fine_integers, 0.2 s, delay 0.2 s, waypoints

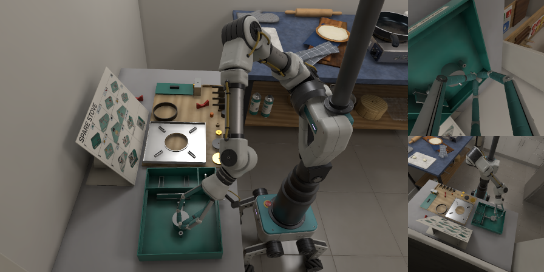R 555 251 107, 63 33 -70, 64 29 71, 5, tips 0 -6 198, 10 3 199, -10 4 199. Base. Camera 553 634 963, -9 -66 -75, -100 9 4
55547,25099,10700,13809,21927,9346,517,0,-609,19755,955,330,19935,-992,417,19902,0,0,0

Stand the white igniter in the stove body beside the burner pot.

55685,25122,10619,13482,22052,9275,0,0,-429,19692,-45,231,19635,-10,192,19599,4,18,1
